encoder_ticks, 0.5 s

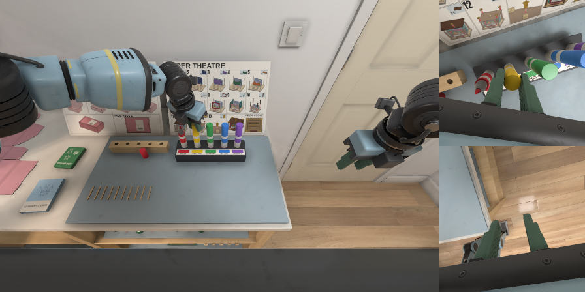R joints 95 73 -77 128 -99 88 -126, 397 -332 1014, 17 0 -99, 0 -100 0, 36. L joints 114 19 -113 76 95 -58 27, 599 85 953, 22 -13 -97, -50 -87 0, 23. Torso joints 478. Base. Head 0 50. Camera 140 0 1395, 64 0 -77, 0 -100 0
3130,2882,1172,3501,921,3050,613,36,3340,2262,757,2917,3129,1392,2358,23,478,0,0,2048,2048,2618

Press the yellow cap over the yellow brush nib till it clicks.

3131,2883,1173,3502,921,3050,614,36,3343,2264,761,2920,3132,1384,2356,0,479,0,0,2048,2048,2618
